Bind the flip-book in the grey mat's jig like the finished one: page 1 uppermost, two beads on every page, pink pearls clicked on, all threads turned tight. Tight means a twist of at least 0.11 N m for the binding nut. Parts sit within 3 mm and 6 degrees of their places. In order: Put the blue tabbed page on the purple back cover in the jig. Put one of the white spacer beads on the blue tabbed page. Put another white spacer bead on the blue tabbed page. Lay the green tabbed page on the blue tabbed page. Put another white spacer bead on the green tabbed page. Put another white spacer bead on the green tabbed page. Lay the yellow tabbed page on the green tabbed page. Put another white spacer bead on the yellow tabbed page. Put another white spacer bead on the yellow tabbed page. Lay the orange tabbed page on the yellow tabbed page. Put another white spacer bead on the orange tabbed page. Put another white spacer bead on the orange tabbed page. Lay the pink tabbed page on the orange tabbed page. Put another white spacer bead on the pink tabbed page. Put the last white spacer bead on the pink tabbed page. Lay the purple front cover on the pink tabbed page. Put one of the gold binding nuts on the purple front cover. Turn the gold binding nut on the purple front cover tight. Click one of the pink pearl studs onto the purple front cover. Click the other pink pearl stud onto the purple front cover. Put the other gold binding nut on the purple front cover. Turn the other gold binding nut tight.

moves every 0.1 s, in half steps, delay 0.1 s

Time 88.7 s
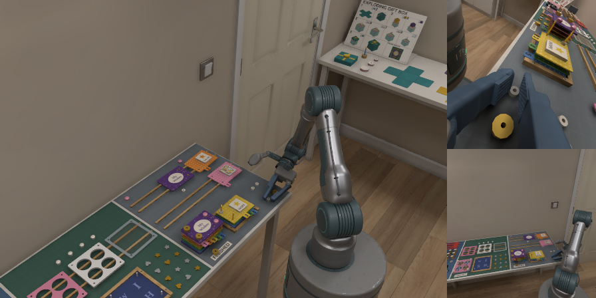C538 R556835599449543425415488551013e597722606

hold
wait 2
R500488500
R496472497
R486454483
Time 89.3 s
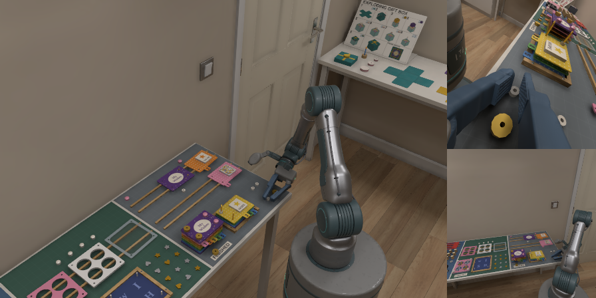C538 R556833600449543425415488551013e597720605

R470446466502502499500
R449444450500504500500
R434448436500504500500
R426454429501504502500
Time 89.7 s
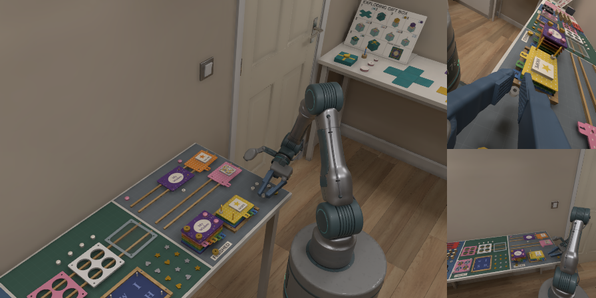C538 R546822590448544427416488552013e593711593

R424460426501506502500
R424466426
R430474427498504501500
R444484440
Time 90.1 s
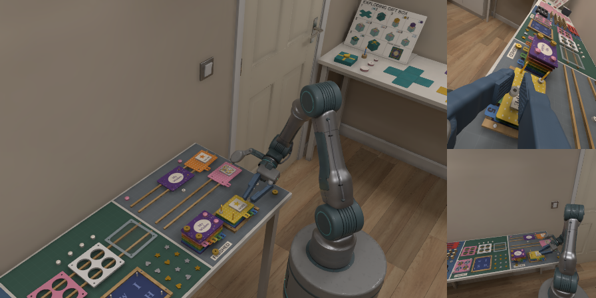C538 R531816576446544428417488554013e587704580

R460494456
R477498476
hold
hold
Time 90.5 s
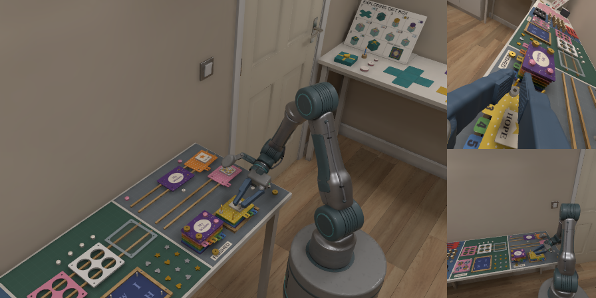C538 R525815570446544428417488555013e584704577

hold
R490498487499502503500
R482498476
R477500471502500503500
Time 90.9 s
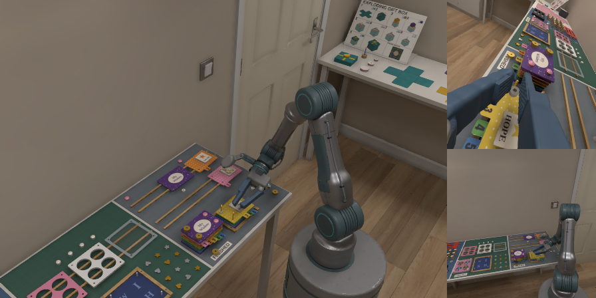C538 R523815568445543429418487556013e583704576

R480498472502500503500
R485498481
R491500489
R497502495
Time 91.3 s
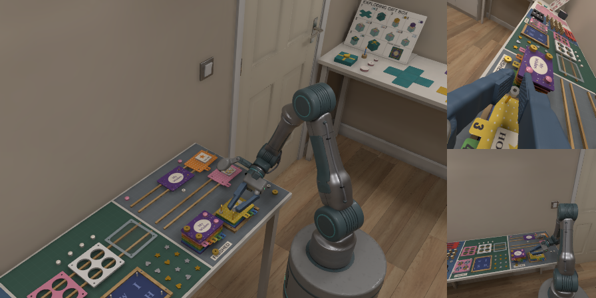C538 R520815564444543429418486556013e581703575

R500502496
R503502496
R501504497
hold
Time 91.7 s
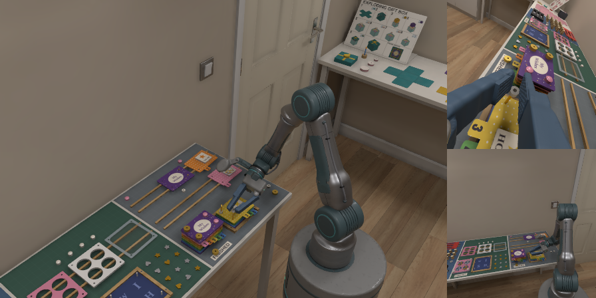C538 R520816564444543429418486556013e581704575

hold
hold
R503516498
R502536499
